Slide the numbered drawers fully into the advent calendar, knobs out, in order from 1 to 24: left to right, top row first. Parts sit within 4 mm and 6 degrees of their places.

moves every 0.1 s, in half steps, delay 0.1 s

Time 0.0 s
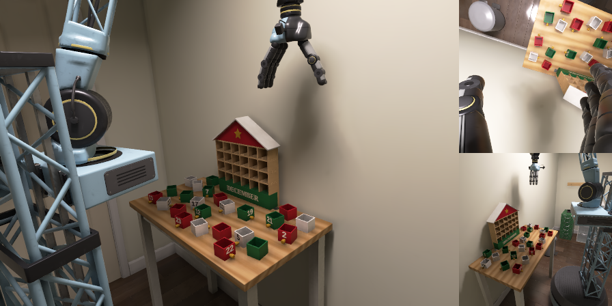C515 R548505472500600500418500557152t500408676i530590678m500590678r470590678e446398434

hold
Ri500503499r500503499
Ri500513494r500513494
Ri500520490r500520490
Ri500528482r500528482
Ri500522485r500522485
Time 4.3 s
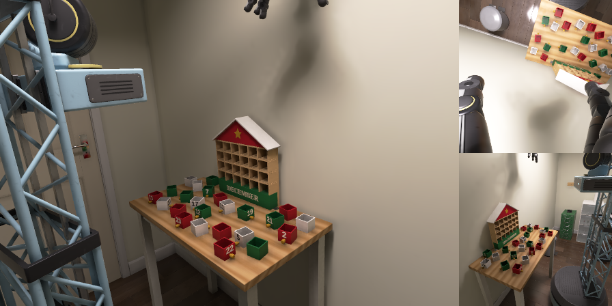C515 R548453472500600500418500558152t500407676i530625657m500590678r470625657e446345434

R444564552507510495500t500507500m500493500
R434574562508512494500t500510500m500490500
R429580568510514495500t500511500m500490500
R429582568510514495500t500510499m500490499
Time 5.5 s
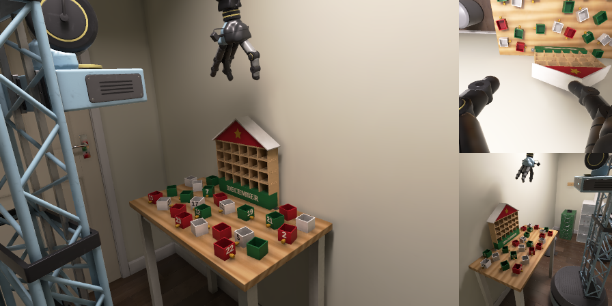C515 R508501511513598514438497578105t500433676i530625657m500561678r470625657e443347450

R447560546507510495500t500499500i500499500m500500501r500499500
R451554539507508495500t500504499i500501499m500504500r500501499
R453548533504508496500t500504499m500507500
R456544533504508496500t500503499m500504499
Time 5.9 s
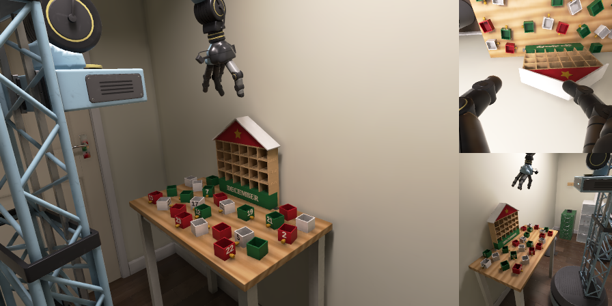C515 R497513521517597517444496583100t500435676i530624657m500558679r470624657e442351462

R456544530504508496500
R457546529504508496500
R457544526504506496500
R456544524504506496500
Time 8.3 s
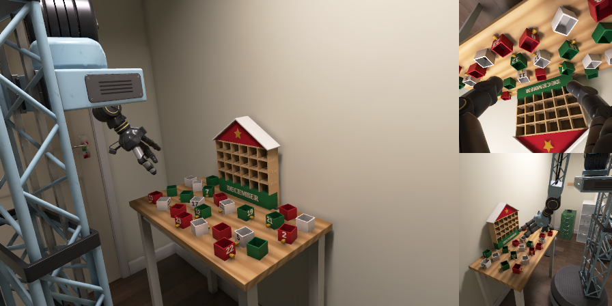C515 R416580529548586517482491598099t500438676i530625657m500560678r470625657e349409518

hold
R525510499500488500500e541508527
R548522498500476500500e581520554
R566532499500468500500e612532571
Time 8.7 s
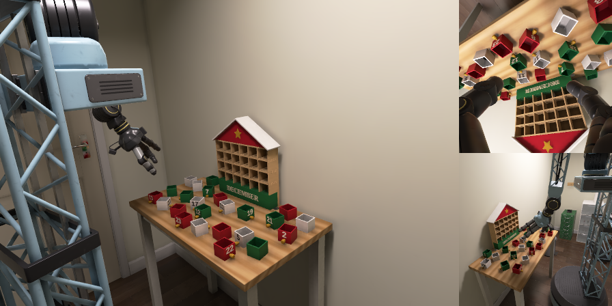C515 R419581529547586519476491597099t500438676i530625657m500560678r470625657e357411522

R571536500500464500500
R572538496500462500500
R578540496501458501500
R593544494501452501500
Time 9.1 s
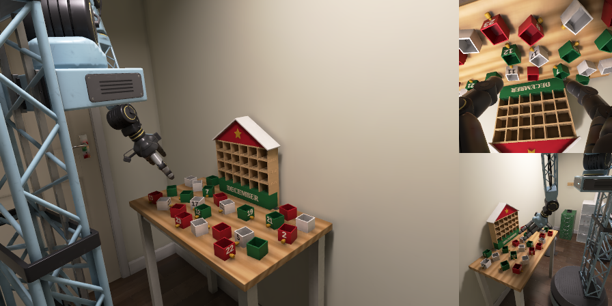C515 R432588530541586530452492588099t500438676i530625657m500560678r470625657e379421535

R603546489501448501500
R604540479501444501500
R602530469501440501500
R603524459501438501500
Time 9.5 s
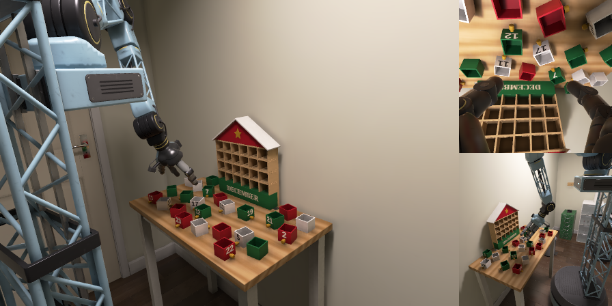C515 R452597527527586543424492564099t500438676i530625657m500560678r470625657e405437544

R604518452501438501500
R604514446501436501500
R604508441500434500500
R608506436500432500500
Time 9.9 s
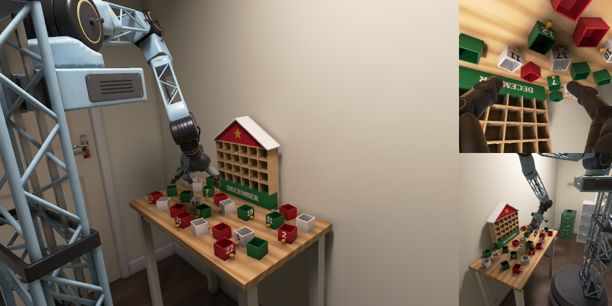C515 R472600518505586550403492524099t500438676i530625657m500560678r470625657e430453544

R611502431500428500500
R612500424501426501500
R612496421500426500500e601578465
R610496422500426500500e589576463
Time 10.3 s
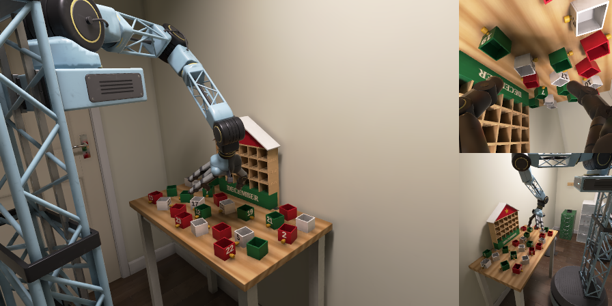C515 R493600503480586546404492473099t500438676i530625657m500560678r470625657e452469539

R610496425500424500500e582576459
R609496426500424500500e576570456
R609496426500426500500e569564455
R603496430500430500500e565554454
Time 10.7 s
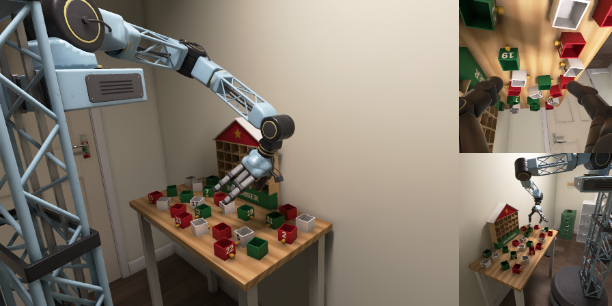C515 R515599487458586529432491427099t500438676i530625657m500560678r470625657e468484530

R585496440500440500500e549544461
R565498456500454497500e534530472
R536500476500474497500e516518485
R514500491
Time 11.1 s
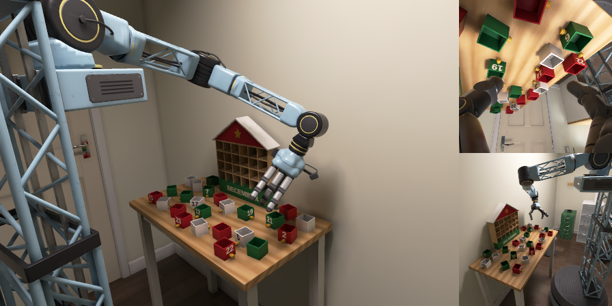C515 R531598476450586510466491406099t500438676i530625657m500560678r470625657e477491523

hold
hold
hold
hold
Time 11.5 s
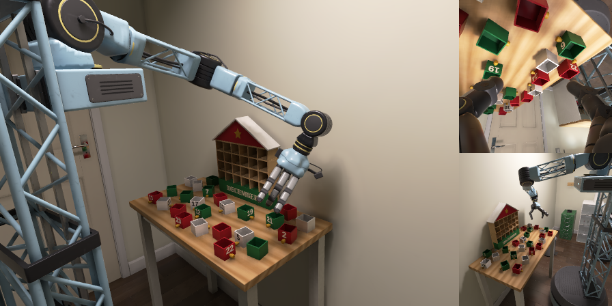C515 R532598475450586509467491406099t500438676i530625657m500560678r470625657e476491523

R478502523500516497500
R455504548500534497500
R431506575498550496500e441466543
R418508588497558497500e427458549
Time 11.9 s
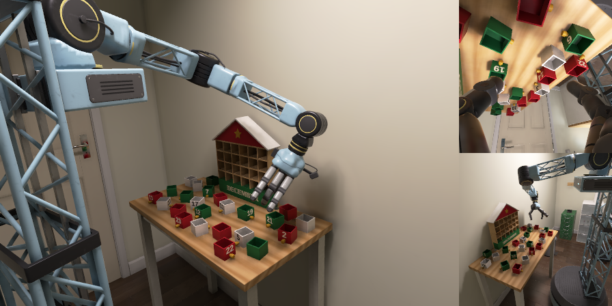C515 R526599482454587517453492412099t500438676i530625657m500560678r470625657e470486528

R413510594496564496500e413452553
R410510597496566496500e411444549
R410510597497566497500e401442548
R409510598497566497500
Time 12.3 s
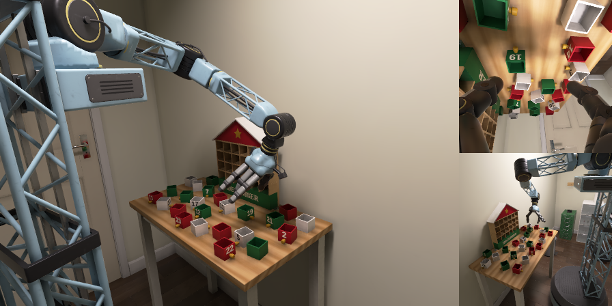C515 R509602501468589533418491443099t500438676i530625657m500560678r470625657e451475539

R409508598494566497500
R409508598494566497500
R409508598494566500500e383432523
R409510598494566500500
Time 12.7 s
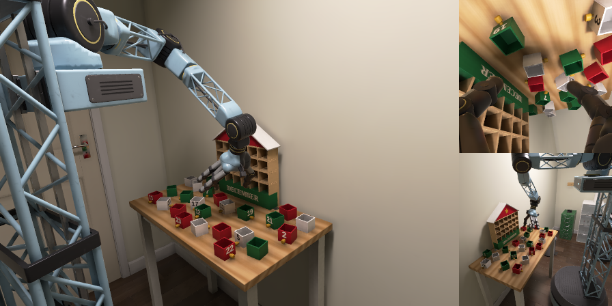C515 R491604522487591541401492488099t500438676i530625657m500560678r470625657e428461545

R409510598494566500500
R408508600494566500500
R409508601494564500500
R411508602493564502500e409438489
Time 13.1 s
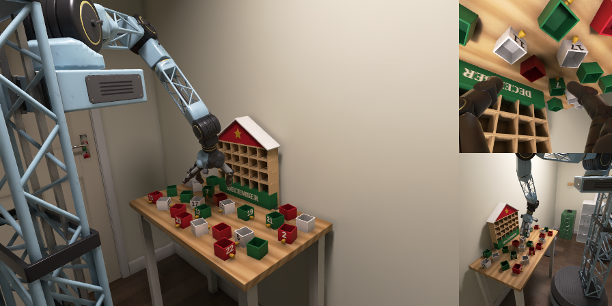C515 R473606542506592539407491535099t500438676i530625657m500560678r470625657e407446545

R409510601494566503500e425444487
R411508602494566503500e441452487
R411508602494566503500e454464488
R412508604496564504500e467478491
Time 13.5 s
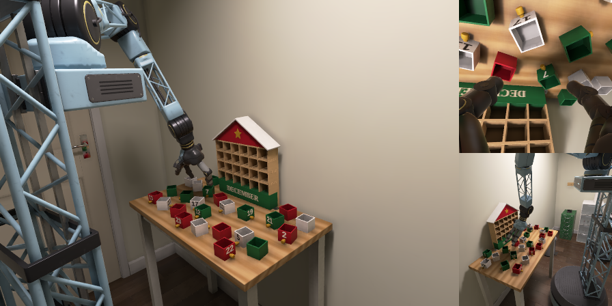C515 R455608563520594529434491575099t500438676i530625657m500560678r470625657e394436543

R411510602496564504500e472498495
R413508602499566504500
R412508601499566504500
R413508600499564504500
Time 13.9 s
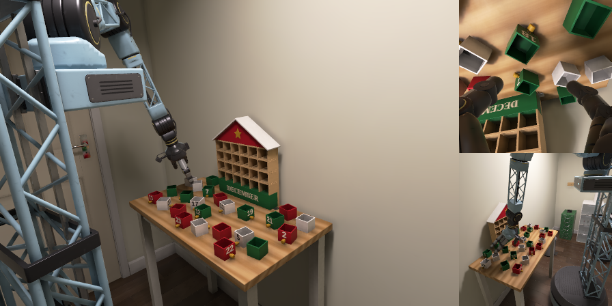C515 R437610584528595515476491597099t500438676i530625657m500560678r470625657e387438542

R417510598500562506500e462554503
R421508594500560506500e460562502
R435508576500550506500e472558501
R450506557502536504500e485546502
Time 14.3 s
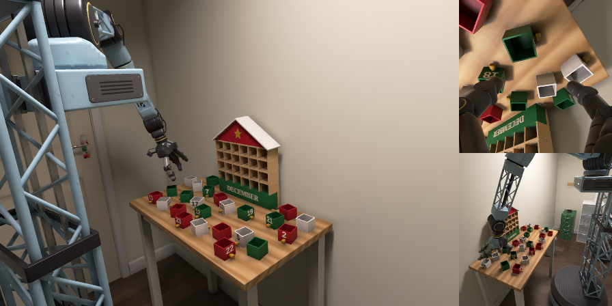C515 R420612603528596502521492597099t500438676i530625657m500560678r470625657e380450543

R476504529501518501500
hold
R500500500
R501498499501500501500
